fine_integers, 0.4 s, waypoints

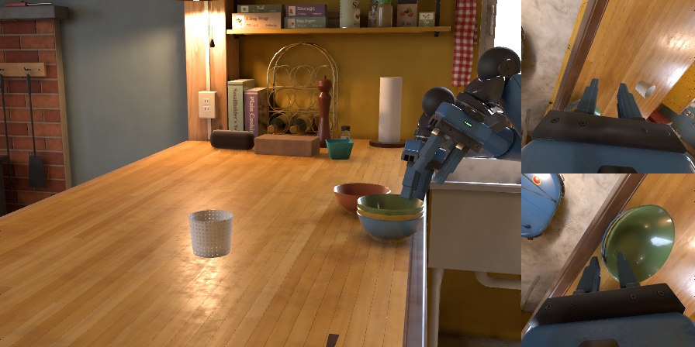R 457 63 1019, 22 25 -94, 62 71 33, 32. L 425 327 1132, 50 15 -85, 81 28 52, 36. Camera 443 1503 1368, 25 -95 -21, -97 -25 -1
45721,6257,101917,10390,27996,4808,3190,42475,32726,113177,15945,22284,6055,3608

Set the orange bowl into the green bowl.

45386,5530,103781,10382,28005,4815,3569,42475,32734,113183,15944,22286,6056,3608
